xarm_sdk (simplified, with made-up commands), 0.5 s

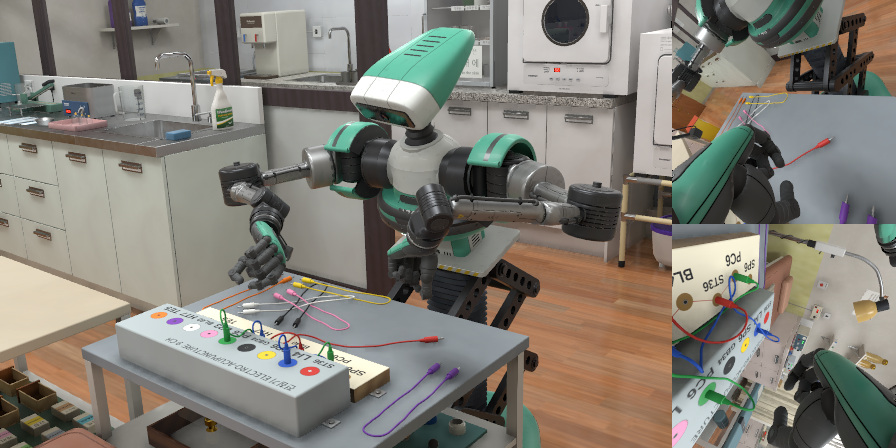R 703 17 178, 91 -5 -41, 4 100 -1, 11, tips 17 28 107, 17 66 108, 6 43 74, -10 40 66, -21 39 59. L 478 248 133, 5 -3 -100, 58 81 1, 9, tips 18 -30 106, 18 -64 108, 7 -44 74, -10 -40 66, -21 -40 59. Base. Camera 1573 1043 676, -71 -64 -28, -66 75 -5
right.set_servo_cartesian([702.8, 17.4, 177.6, -178.6, 65.5, 178.7])
right.set_gripper_position(101)
right.move_thumb(17.5, 28.1, 106.5)
right.move_index(17.5, 65.6, 108.2)
right.move_middle(5.8, 43.5, 74.2)
right.move_ring(-10.2, 40.2, 65.6)
right.move_little(-21.3, 38.6, 59.1)
left.set_servo_cartesian([478.0, 248.2, 132.7, 179.5, 3.3, 144.2])
left.set_gripper_position(76)
left.move_thumb(17.8, -30.0, 106.0)
left.move_index(17.9, -63.6, 108.0)
left.move_middle(6.6, -43.6, 74.3)
left.move_ring(-9.8, -40.0, 65.8)
left.move_little(-21.0, -39.5, 59.1)
base.move(0.0, 0.0, 0.0)

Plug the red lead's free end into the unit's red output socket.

right.set_servo_cartesian([708.6, 11.1, 176.8, -178.8, 65.1, 180.2])
right.set_gripper_position(105)
right.move_thumb(17.4, 27.7, 106.2)
right.move_index(17.3, 65.6, 108.2)
right.move_ring(-10.3, 40.0, 65.7)
right.move_little(-21.0, 38.7, 59.1)
left.set_servo_cartesian([402.9, 219.5, 60.2, 180.2, -25.3, 139.1])
left.move_thumb(17.7, -30.1, 105.9)
left.move_index(17.4, -63.7, 107.5)
left.move_middle(6.5, -43.7, 74.3)
left.move_ring(-9.6, -40.0, 65.9)
left.move_little(-21.2, -39.6, 58.7)
